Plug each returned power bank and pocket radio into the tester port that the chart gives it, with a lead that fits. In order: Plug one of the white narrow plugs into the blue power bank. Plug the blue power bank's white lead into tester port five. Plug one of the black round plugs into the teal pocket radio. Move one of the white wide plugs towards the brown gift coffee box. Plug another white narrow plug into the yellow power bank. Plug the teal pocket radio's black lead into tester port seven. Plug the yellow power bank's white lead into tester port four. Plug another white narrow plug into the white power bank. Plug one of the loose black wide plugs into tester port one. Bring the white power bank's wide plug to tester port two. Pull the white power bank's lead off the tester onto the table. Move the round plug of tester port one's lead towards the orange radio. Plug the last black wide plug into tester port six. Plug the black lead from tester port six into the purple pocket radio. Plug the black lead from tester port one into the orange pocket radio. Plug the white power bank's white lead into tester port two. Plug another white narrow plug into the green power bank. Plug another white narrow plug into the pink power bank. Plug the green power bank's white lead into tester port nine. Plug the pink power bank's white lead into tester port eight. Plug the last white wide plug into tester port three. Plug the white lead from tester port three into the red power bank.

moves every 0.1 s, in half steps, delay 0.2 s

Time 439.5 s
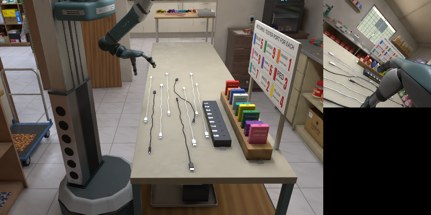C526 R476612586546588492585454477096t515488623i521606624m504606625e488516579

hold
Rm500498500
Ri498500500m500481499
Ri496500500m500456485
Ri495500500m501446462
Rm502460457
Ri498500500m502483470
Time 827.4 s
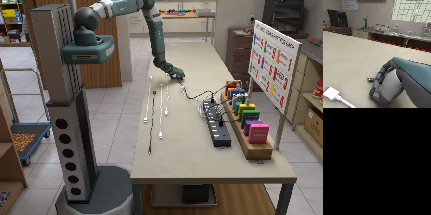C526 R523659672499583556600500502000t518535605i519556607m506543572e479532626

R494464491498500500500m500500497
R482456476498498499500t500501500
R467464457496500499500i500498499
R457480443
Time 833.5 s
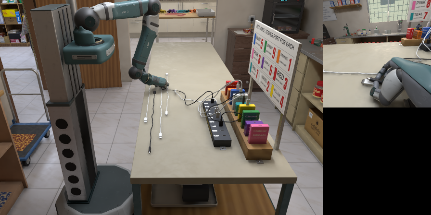C526 R499656634515572567597500478000t517535606i519555607m507544566e486536616

R528452495481494505500
R527454493483494504500m500501500
R517472496490496502500m500500501
R506490499496498501500
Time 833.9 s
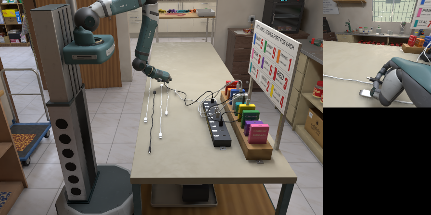C526 R504647633511580559598500482000t517535607i519556607m507545564e484520612

hold
hold
hold
R514470499494498501500t501504498i501496498
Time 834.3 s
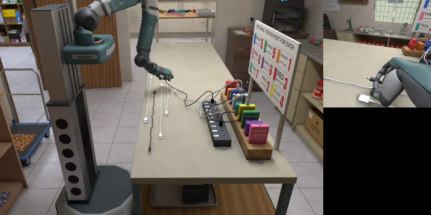C526 R504645633510581557599500483000t517535606i519556607m507544565e483518611

R529438499488494501500m500500499
R541422492482492500500t501505498i501495498
R551422483478490501500
R565432469471488499500m500501499
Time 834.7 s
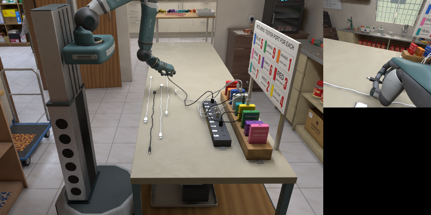C526 R510635632508586551599499486000t518535606i519555607m507544564e478504607

R575448454468486498500
R581458443467486498500i501495497
R582464438467484500500t501507497i501494497
R582466438467482500500t501508496i501493496
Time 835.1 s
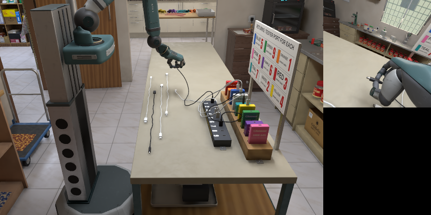C526 R525623622505595531600496497000t518535606i519555607m507545563e472490596

R583466438469482500500t501509496i502492496
R581464436469480500500t501510495i502491495
R579462435471478499500i501491494
R576460434472478495500t501510495i500491494
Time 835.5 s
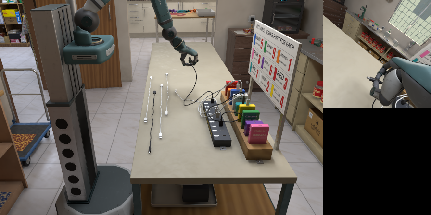C526 R542616609502600509599497512000t518536606i521554607m507545563e472487588

R574460434473478490500
R573470430474480488500
R575484428474480486500
R575494428472480486500
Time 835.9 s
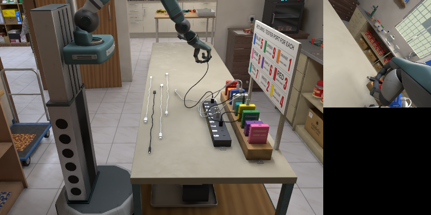C526 R558608594507599489596496528000t517536606i519554607m507545563e473488582

R575498428472482486500
R573500428472482486500
R567504432472482488500
R561512439475484490500
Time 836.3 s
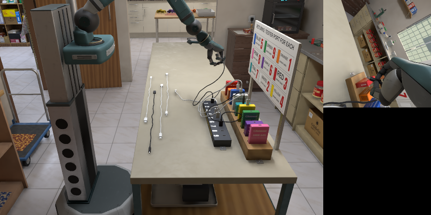C526 R575607578519594471590495543000t517536606i519554607m507545563e479494576

R557520447477486491500
R547530455480488493500
R534538465484490492500
R526542473486492493500
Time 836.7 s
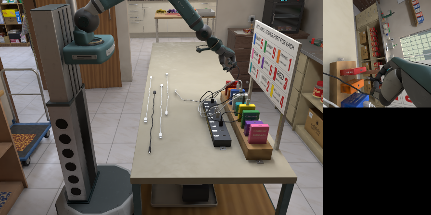C526 R588611566528586458585498553000t517536606i519554607m507545563e486504572

R521540478489494497500
R512524489493496498500t501509496i501493496m500500499
R503508497t501505498i501495498
Rt501504498i501496498
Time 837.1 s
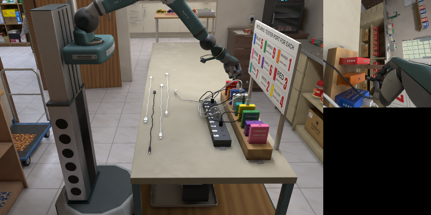C526 R593619561533582452582500557000t517536606i519554607m507545563e490512570

hold
hold
R485498531495490495500i500497498
R469498559487480489500t500504498m500500501
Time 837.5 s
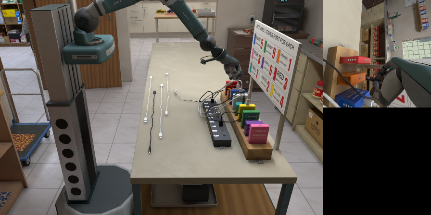C526 R592619562533581452582500557000t518535607i519555607m507545562e490512570

R460502570482474484500t500503498
R459510568481474480500t500503499i501497499m500499502
R462522555478474479500m500499502
R467534541478478477500
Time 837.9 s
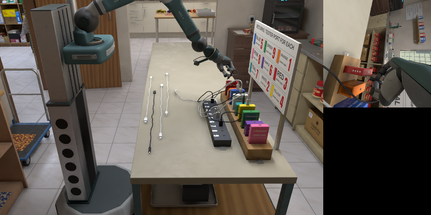C526 R585619575550571450571499571000t518535607i519555607m507545563e488508577

R480540526483484482500t500504498i500497498
R492542510489492488500t500503498
R502540500494496493500t500502499i500498499m500500502
R503536497497498495500
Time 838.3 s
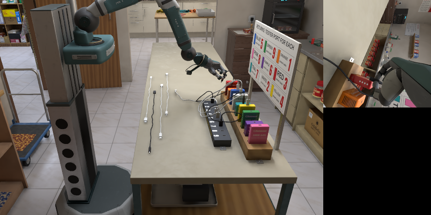C526 R581626581565557449562500579000t518535607i519555608m507544565e491515580

R502522500m500500502
hold
hold
hold
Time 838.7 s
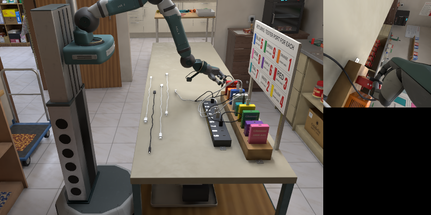C526 R582631580567554449561500579000t518534607i519555608m507544567e493520580

hold
R503500497
R507500494
R507500494
R505498497500500500500
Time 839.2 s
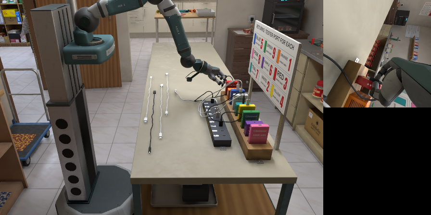C526 R583631580566554448561500579000t518534607i519555608m507544567e493520580

R503500497
hold
hold
R500500500
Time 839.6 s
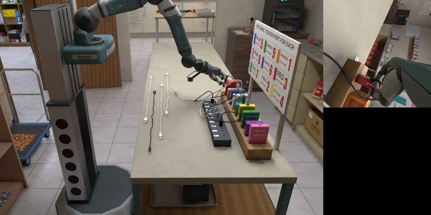C526 R583631579566554448561500579000t518534607i519555608m507544567e493520580

hold
hold
R501500498
R503500495500502500500
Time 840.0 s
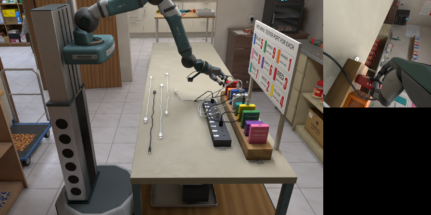C526 R583631580566554448561500579000t518534607i519555608m507544567e493520580

R502500493
R502500493m500500501
R505500495m500500502
R505500495t500501500i500499499
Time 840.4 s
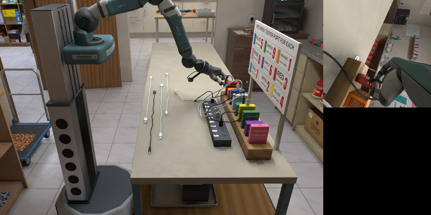C526 R584631579566554448562500579000t518535607i519555608m507544567e493521579

R505500495
R505500497m499500501
Rt500502499i500499500
Rm500500502
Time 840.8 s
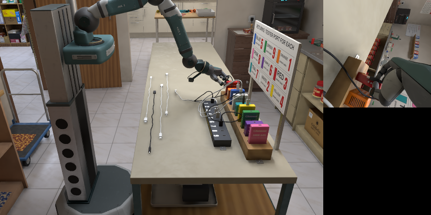C526 R585631578566554448562500578001t518534607i519556607m507544569e494521579

hold
hold
hold
hold
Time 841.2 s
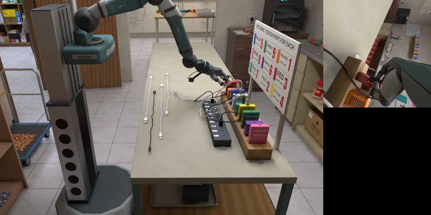C526 R585631578566554447562500578000t518535606i519556608m507544570e494521579

hold
hold
R501500498t500503499i500497499
R503500497t501508497i502493497
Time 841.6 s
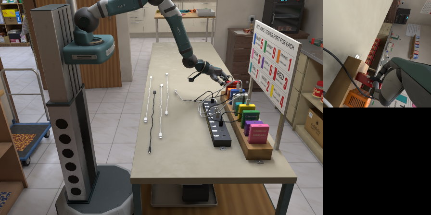C526 R585631578566554447562500578000t518535606i519556608m507544570e494521579

Rt501513493i502488493m500500498
Rt502516491i503485491m500500497
hold
Ri500487492m500500497
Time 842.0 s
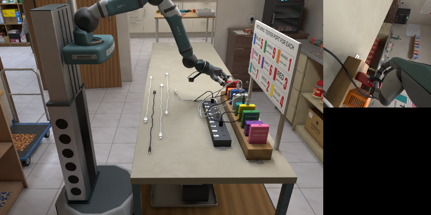C526 R585631578566554447562500578000t518537605i522555607m507544569e494521579

Rm500500497
Rm500500497
hold
Rt500508497i502489494m500501498
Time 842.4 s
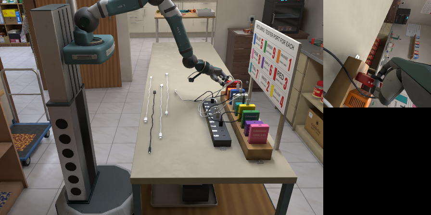C526 R585631578566554448562501578000t519542602i519553606m507544565e494521579

Rt500505498i502491496m500501499
Rt500503500i501494498m500500501
Rt499500504i500502502m499499511
hold
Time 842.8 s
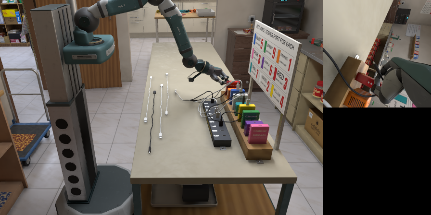C526 R585631578566554447562501578000t519542603i519553606m507545564e494521579

Rt499500503
Rt499500503
Rt499500503
hold
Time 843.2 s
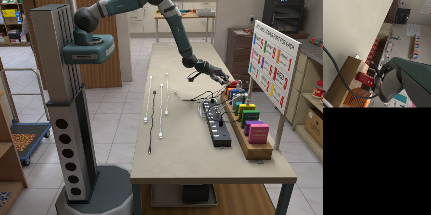C526 R584631578566554447562501578000t519545604i519556608m506544574e493521579

Rt499501502
hold
Rt499501502
hold
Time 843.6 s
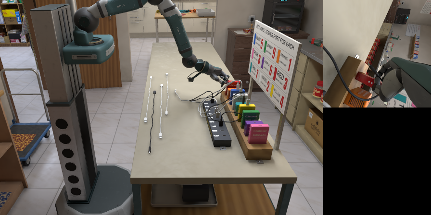C526 R584631578566554447562500578000t519546604i519557609m506544574e493521579

Rt499501502
Rt500501499i501494496m500500499
Rt501506496i502488493m501500497
Rt502511493i503485490
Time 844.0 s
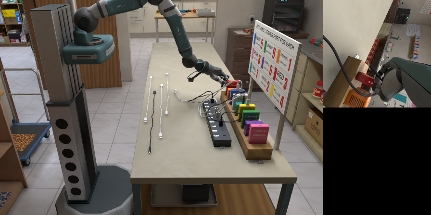C526 R584631578566554447562500578000t518546605i519557609m506544574e493521579

Rt501509495i501488493m500500497
Rt501507496i501491495m500500497
Rm500500497
Rm500500497
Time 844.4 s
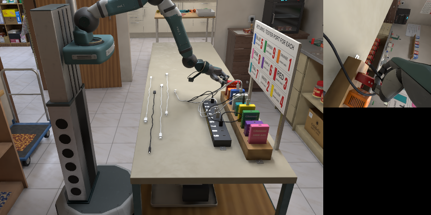C526 R584631578566554447562500578000t519545605i521554607m506544570e493521579

Rt501508495i500491495m500500497
Rt501509495i500490495
Rm500500498
Rt501510494
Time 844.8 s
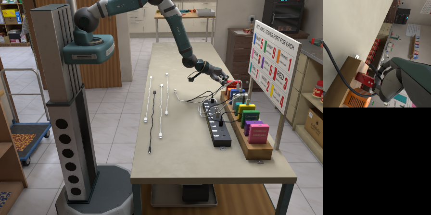C526 R584631578566554447562500578000t519545605i521554607m506544566e493521579

Ri500489494
Rt501511493m500501499
Ri501488493
Rt503512493
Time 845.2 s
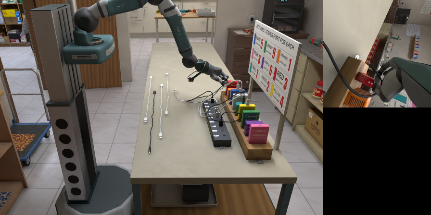C526 R584631578566554447562501578000t517545605i519554607m506544565e494521579

Rt503513492i503487492m500500499
R499498502502500501500t502510494i502489494
R482496517508500506500t502508496i502491496m500500499
R466494537516502515500t502506496i501493496m500500499
R462494553527508524500t500504498i499496498
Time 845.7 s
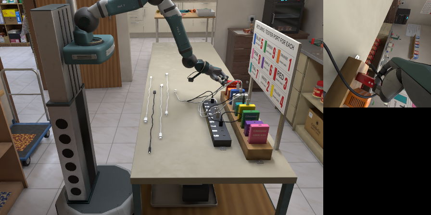C526 R584631578565555448562500578000t518545605i520554607m506545564e493519580

R462498561534514531500t501502499i499497499
R464502563537518534500
R465504564535520534500t502503499
R463504567537524532500t501504498i501496497
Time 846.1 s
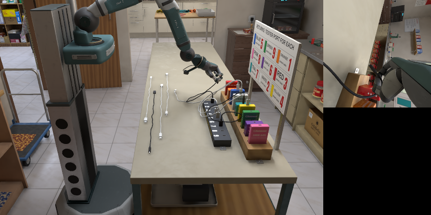C526 R575631590550576458568496573000t517544606i519554608m506545563e489512585

R464508569538528528500
R466512570537530524500
R466516570538532521500i500496498
R466520570537532517500
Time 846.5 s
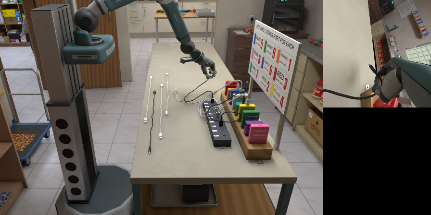C526 R566633605524593474582494557000t517544605i519554608m506545563e487509590

R467522568538534513500
R467522568538534513500
R468524570539534515500
R468524570539534515500
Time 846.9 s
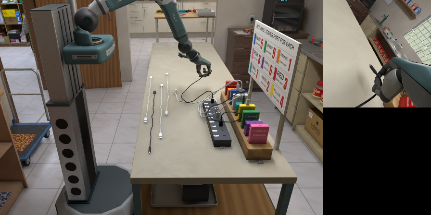C526 R559638620509600498594492533000t517544605i519554608m506545563e486511597

R469528567536532514500
R472536561534530512500
R478542551529524509500
R485546539521518503500
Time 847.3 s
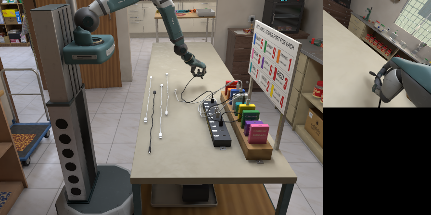C526 R552644635501597524600497508000t517544605i519554608m506545563e486516604

R490548527516512500500
R496544516514510499500
R498528507508508500500
hold
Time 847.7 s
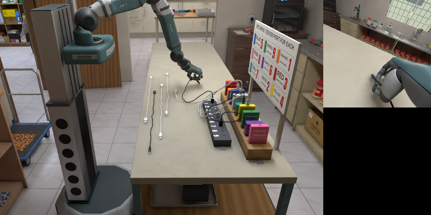C526 R549654643502592538600500495000t517544605i519554608m506545563e488526608

hold
R500500500500500500500t501502499i501497498
Rt501501500i500498499m500500502
R504502493498500500500m500499503
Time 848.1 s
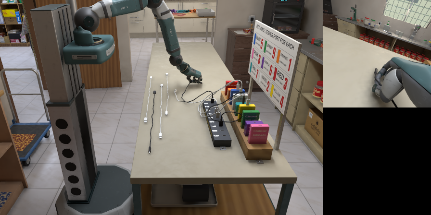C526 R549656644503591541600500492000t517544605i519554608m506545563e488528608

R510504481494498500500m500499504
R516504473492496500500
R518504473492498500500t501502499
R519506477492498500500t501503499i501497498m500501500
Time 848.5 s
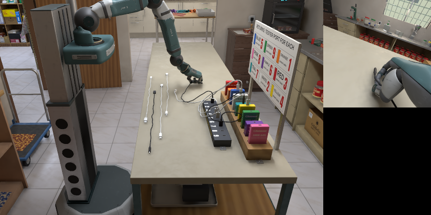C526 R550657642503592538600500493000t517544606i519555608m507544566e489528606

R521506478494498500500m500501499
R524504480494498500500t501503498i501496497m500501498
R524504480494498501500t501503498m500500497
R524504482496500501500
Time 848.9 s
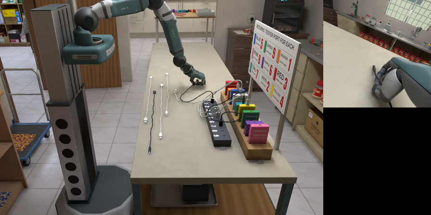C526 R555658637502594533600500495000t517544606i519555608m507545566e491530604

R523504484496500499500m500500498
R517502487
R508502492498500500500
hold
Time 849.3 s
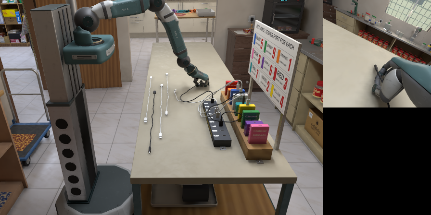C526 R559659633502595530600500496000t517544605i519554608m507545563e492531602

hold
hold
hold
hold
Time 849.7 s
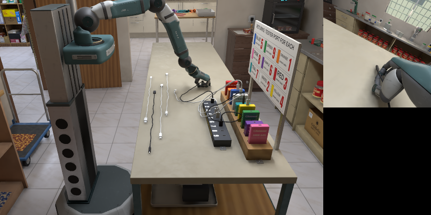C526 R560659632501596530600500496000t517544605i519554608m507545563e492532601

R480498517494488500500
R460496537487474499500
R451494543483470498500
R451494545485470498500
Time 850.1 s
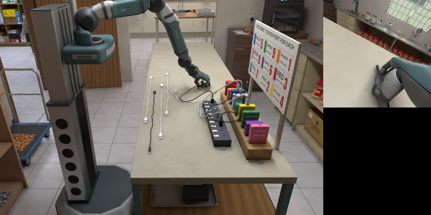C526 R557659635500596526600500502000t517544605i519554608m507545563e491530604

R451496543485470498500
R451496543485470498500
R451498541487470497500
R452502539487472497500t501503499i500497498
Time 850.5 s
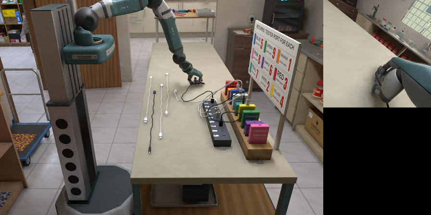C526 R547658643497599514597499525000t517544605i519554608m507545563e487526610

R453502534489474497500t501501500i500498499m500500501
R454504532491476496500m500500503
R456504530491478496500m500499504
R459504527493480496500
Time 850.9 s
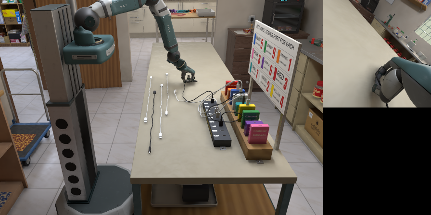C526 R537658650498600505590500544000t517544605i519555608m507545563e484524616

R475502516495488497500m500500502
R491500506498496500500
Rt501502499
Rt501503499i501497498m500500499
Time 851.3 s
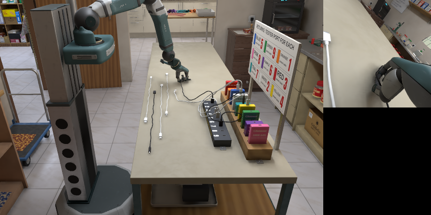C526 R530659654501600500584500554000t517544606i519555608m507544567e482524619

Ri501496498m500500498
Rm500500497
hold
Rm500501498
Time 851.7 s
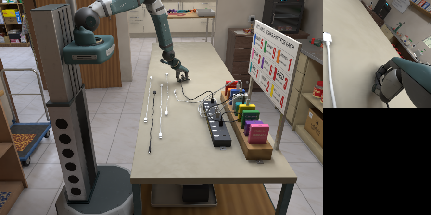C526 R530659655500600500584500554000t517544606i519555608m507544566e482524619

Rt501503498
hold
Rm500500499
hold
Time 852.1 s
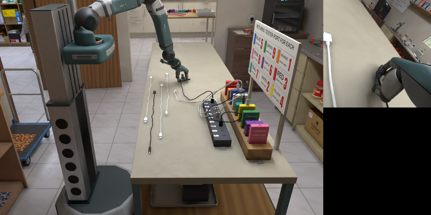C526 R530659655500600500584500554000t517544605i519554608m507545563e482524619

hold
hold
hold
hold
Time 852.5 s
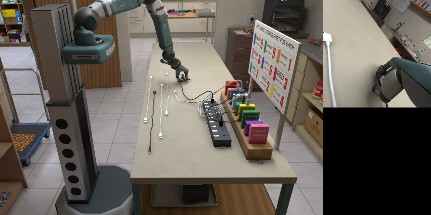C526 R530659655500600500584500554000t517544605i519554608m507545563e482524619

hold
R499500513509512504500
R498500523519524510500
R497500530523528511500
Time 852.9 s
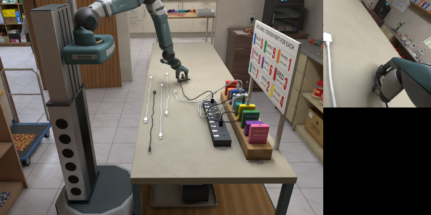C526 R530659655500600501585500553000t517544605i519554608m507545563e481524619

R499500529523528509500
R500500527523526509500
R500500525522524507500
R498502525522522505500
